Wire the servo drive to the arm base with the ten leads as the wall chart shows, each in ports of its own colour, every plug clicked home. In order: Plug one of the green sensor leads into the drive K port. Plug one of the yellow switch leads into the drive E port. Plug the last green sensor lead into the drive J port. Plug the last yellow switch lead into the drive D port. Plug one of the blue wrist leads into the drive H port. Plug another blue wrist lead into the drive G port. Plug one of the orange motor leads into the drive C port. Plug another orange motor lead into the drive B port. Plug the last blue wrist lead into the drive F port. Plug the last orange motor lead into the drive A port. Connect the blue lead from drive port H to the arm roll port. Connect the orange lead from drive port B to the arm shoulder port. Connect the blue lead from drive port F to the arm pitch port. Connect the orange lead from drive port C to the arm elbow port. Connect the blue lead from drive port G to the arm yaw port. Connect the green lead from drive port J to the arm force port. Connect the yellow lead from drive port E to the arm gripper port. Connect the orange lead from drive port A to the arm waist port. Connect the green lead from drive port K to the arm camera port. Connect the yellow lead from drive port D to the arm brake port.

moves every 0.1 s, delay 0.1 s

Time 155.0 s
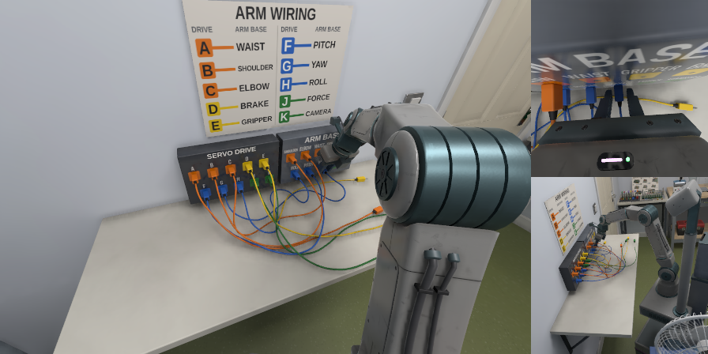C536 R554604407484587546594500534026e546533295 E506536

R515476476500509502500
R524477467500517504500
R530482462499524506500
R533488461499527507500
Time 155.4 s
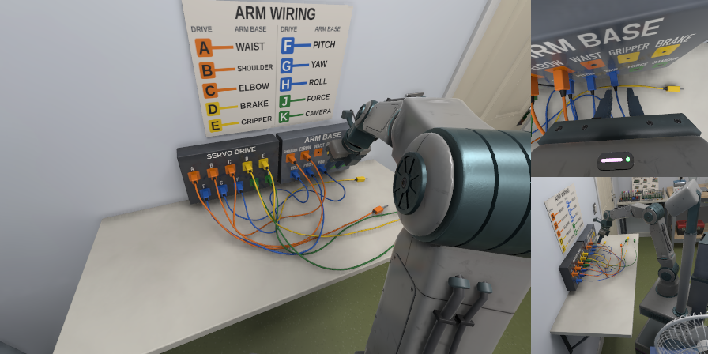C536 R561594396488586549598504518026e546529281 E506536

R534494461500528507500
R534497461501528507497
R534501462501529506500
R534503463501529506500
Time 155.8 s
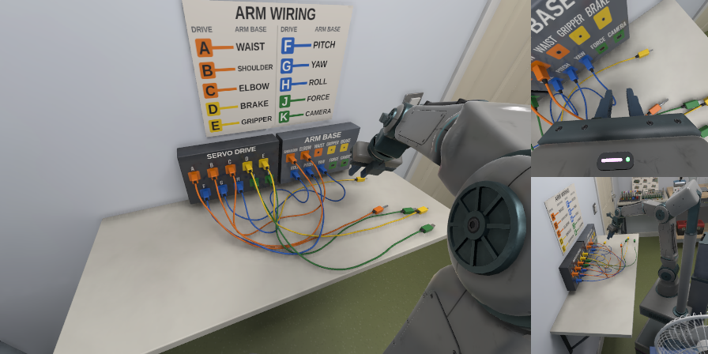C536 R576592379499585552596515478023e547527265 E506536

R533506463502528506500
R534508463503528506500
R533512463504528505500
R533515463505529505500
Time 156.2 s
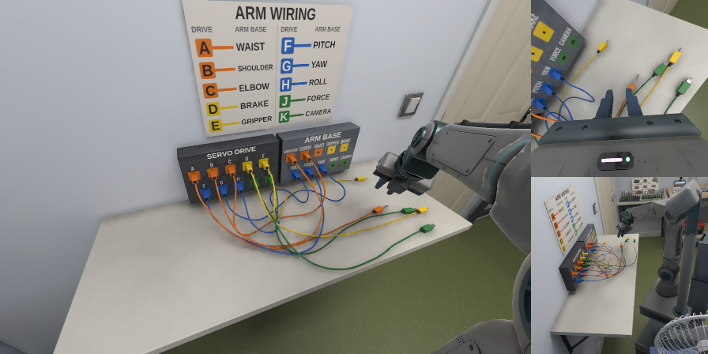C536 R590595364513584553578525442023e545527253 E506536

R534517463505529505500
R535519465505528504500
R534521472505524503500
R530521480504520502500
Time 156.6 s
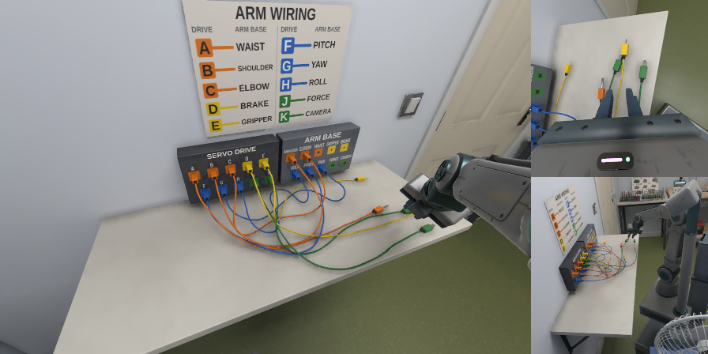C536 R604602349528581551547535419023e542528248 E506536

R523517491502513501500
R514512500501506500500
R508508503
R504506503
